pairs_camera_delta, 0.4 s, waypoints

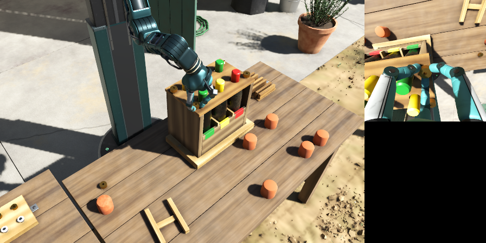R 48 -60 1096, -1 70 72, -100 2 -3, 22, tips 0 -20 151, 16 9 151, -17 10 151. Base. Camera 1037, 0 -70 -72

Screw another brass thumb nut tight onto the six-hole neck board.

position x=+0 y=-1 z=+0 rotation rx=-0.2 ry=+15.9 rz=+15.9 grip=+1 thumb thumb_x=+0 thumb_y=-1 thumb_z=+0 index index_x=+0 index_y=+0 index_z=-1 middle middle_x=-1 middle_y=+1 middle_z=+0 | base forward=+0 left=+0 turn_left=+0.0
